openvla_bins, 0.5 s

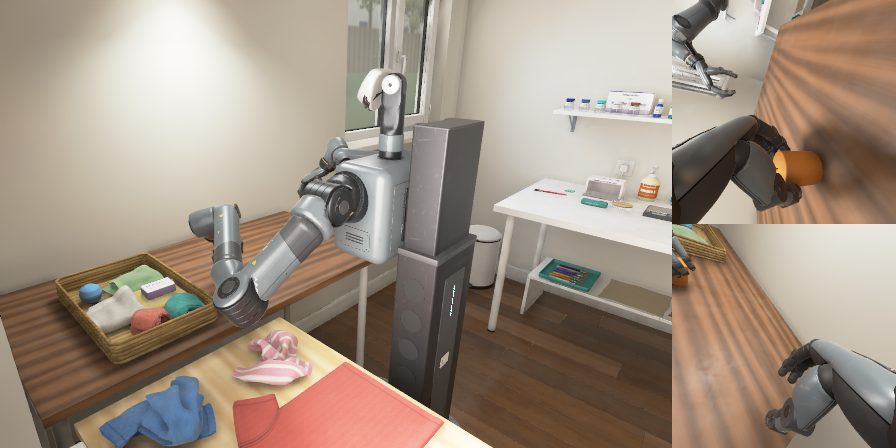R -88 -91 1605, 5 94 34, -96 -5 28, 50, tips 17 14 124, 27 80 125, 6 80 125, -16 80 121. L -354 107 1336, -40 65 65, -69 25 -68, 42, tips 17 -16 124, 26 -75 124, 6 -74 124, -15 -69 121. Base. Camera 1378, 2 -93 -36

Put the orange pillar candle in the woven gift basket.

128 128 128 128 128 128 133 128 128 128 128 128 128 128 128 128 128 128 128 125 90 103 127 122 125 72 128 128 128 128 128 128 128 128 128 128 128 128 128 128 128
